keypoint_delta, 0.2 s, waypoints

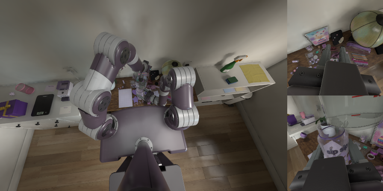R -34 801 358, -84 16 53, 53 -2 85, 65. L 32 630 502, 29 75 60, 89 1 -45, 26. Camera 1734, 0 93 37, 100 0 0

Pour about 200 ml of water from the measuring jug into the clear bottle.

R500499499505500509496499493 L503495502491509495500509490
